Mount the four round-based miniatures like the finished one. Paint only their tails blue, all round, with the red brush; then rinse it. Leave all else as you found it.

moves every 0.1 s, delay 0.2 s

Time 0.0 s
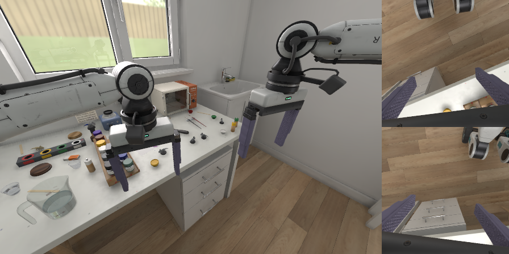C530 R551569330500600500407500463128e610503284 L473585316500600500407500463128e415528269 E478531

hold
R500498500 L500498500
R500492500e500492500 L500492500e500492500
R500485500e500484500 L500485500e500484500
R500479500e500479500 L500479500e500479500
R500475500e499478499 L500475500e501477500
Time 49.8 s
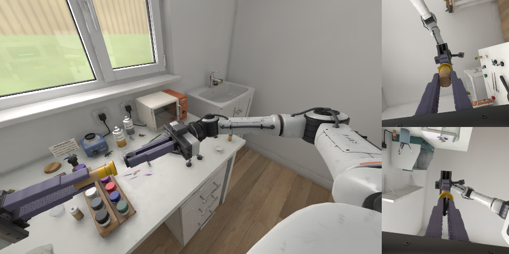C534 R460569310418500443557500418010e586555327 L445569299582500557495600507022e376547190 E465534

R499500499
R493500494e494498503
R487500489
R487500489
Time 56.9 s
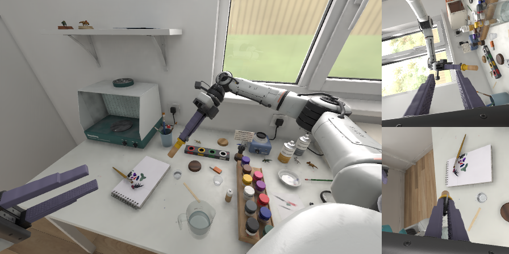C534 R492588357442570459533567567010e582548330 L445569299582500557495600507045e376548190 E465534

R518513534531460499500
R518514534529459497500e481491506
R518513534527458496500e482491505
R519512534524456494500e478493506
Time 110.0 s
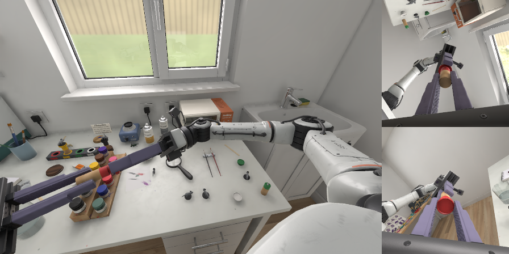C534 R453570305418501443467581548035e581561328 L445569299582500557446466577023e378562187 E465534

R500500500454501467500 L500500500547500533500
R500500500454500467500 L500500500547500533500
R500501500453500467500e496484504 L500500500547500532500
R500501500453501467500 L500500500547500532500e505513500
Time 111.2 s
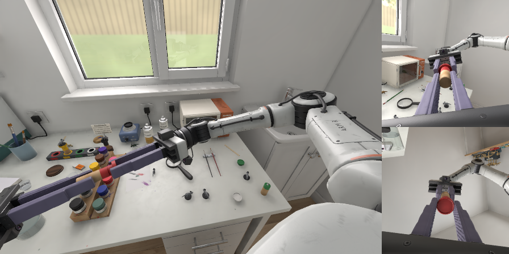C534 R453570304418500442552458426035e577544332 L445570299582501557556483419023e386582187 E465534

R500501501460501471500 L499500501541499528500
R500500501468500476500 L499499501533499523500
R500501500481500486500 L499500500520499514500e502505500
R501500499493500495500e497495500
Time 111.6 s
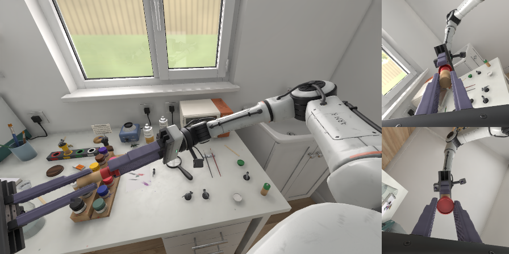C534 R453570304418500443517405475035e575538332 L445570299582500557545561435023e391590188 E465534

hold
hold
R501500500498500499513
hold
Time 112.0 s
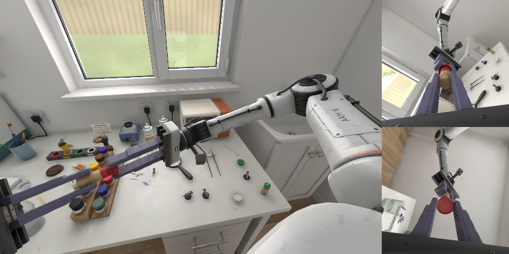C534 R452570305418501443506401491035e574535332 L445570299582500557538576447023e392591188 E465534

hold
R500499500500499500500
R502499501
R514500509502500501500e514504496
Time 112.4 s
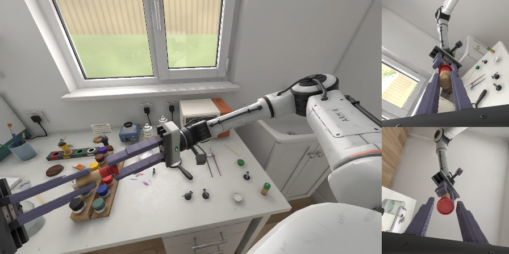C534 R453570305418501443505400492048e574535332 L445570299582500558537577448022e392591188 E465534

R527503518506500502500e525507492
R532509521522497506500e527504490
R530517519538495511500e524504490
R523520515545493513500
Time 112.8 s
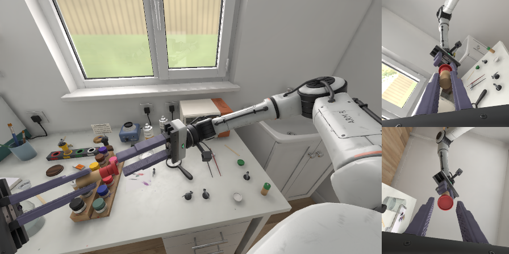C534 R459570309418502443507401487048e580537330 L445570299582500558537577447022e392591188 E465534

R518521511546491513500 L501500500498500499500
R513521509546488513500 L500500500489500492500
R511520507546486513500 L500499500478500484500
R510520506545484512500 L500499500467500477500
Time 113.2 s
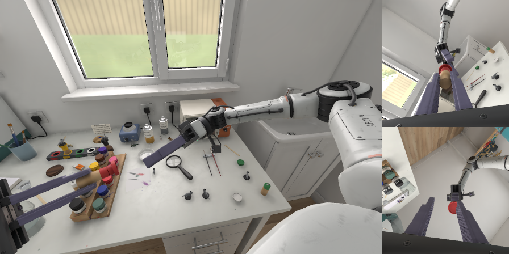C534 R470579316421524443527430433048e588537327 L445570299582500558538575446022e392591188 E465534

R510520506544481511500 L500500500459500471500
R510520507543478510500e498493500 L499499500455500469500
R511520506541475509500 L499500500455500468500
R511520506540472508500 L500500500455500468500
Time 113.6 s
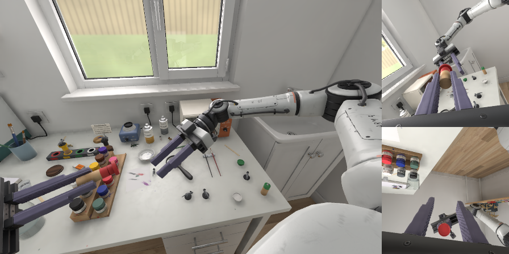C534 R474588319428547449555494416048e590537325 L445570299582500558555527421022e388586187 E465534

R511519507539470507500 L500499500455500468500e490481498
R512519507537468506500 L499499500454500469500
R512519506535466505500 L499499499454500469500
R512519506533464503500 L500500499455500468500
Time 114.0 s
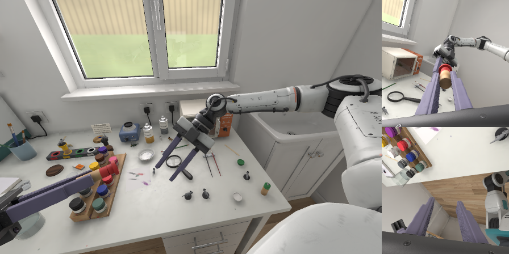C534 R479596322440568458580544458048e589534326 L445569299582500557548446431022e384579186 E465534

R512519507531463502500e490492504 L500500500455500468500
R512519508529461501500 L500499500455500468500
R512518507527459500500 L500499500454500469500
R512518507525458498500 L500500500454500469500
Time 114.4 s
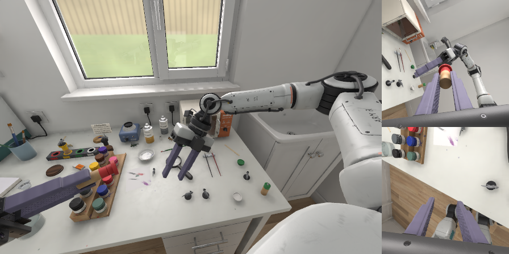C534 R484604325456584469579553530048e585532327 L445569299582500557508401488022e381572186 E465534

R512518507523457496500 L499500500455500468500
R513519507519456495500e481495506 L499499500455500468500
R513521507517455493500e480494506 L500499500455500469500
R513525508516454492500e476500507 L500499500456500470500
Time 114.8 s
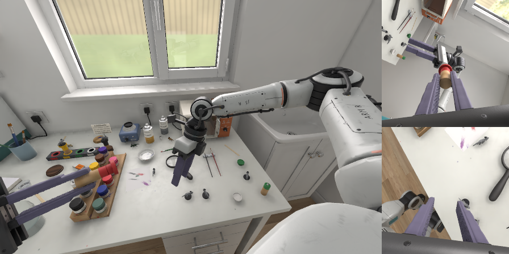C534 R490613328475595482540527587048e579531330 L445569299582500557463424553022e379565186 E465534

R512530507514456492500e477502506 L500500499459500471500
R509534506510466493500e480507506 L500500500468500477500
R506533504506478495500e483509505 L500500500479500485500
R503521502503489498500e490507503 L500500500490500493500
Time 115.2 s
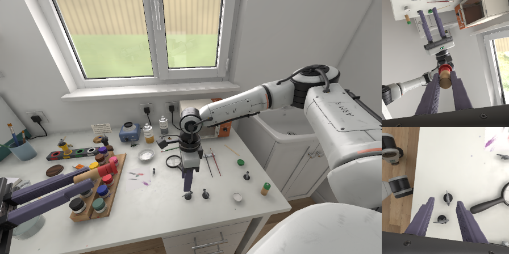C534 R495624331495600495475503597048e569530333 L445569299582500557443494582022e377559187 E465534

R501507501 L500500500497500498500
R500500500
L500500500
hold
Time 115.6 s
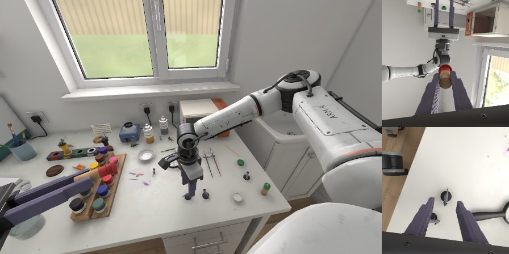C534 R497634332500600501455499589048e565534334 L445569299582500558443519580022e377558187 E465534

hold
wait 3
R499509501500501499490
R498519501499503499500
R498523501
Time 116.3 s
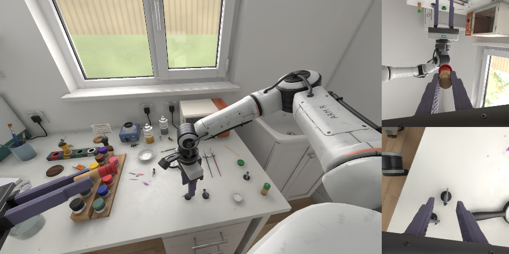C534 R497634332500600501455499589048e565534334 L445569299582500558443518580022e377558187 E465534

R499520501
R500517500
R500514500
R500508500
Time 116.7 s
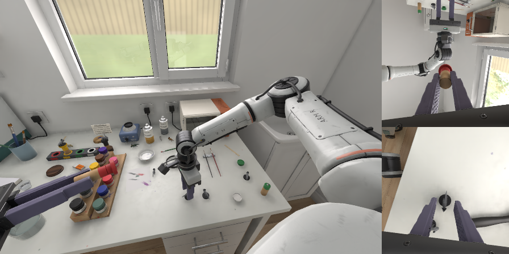C534 R496642333501600499458501591038e561538335 L445569299582500558443518580022e377558187 E465534

hold
R500500500
hold
R500500500500500500462
hold
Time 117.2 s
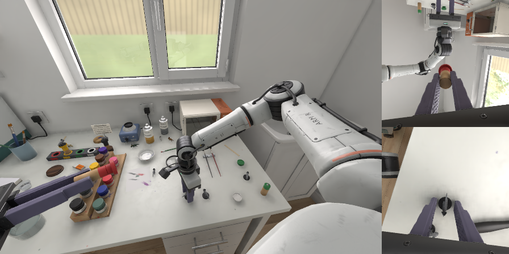C534 R496646333501600500458501591038e560540335 L445569299582500558443518580022e377558187 E465534

hold
hold
hold
hold
hold
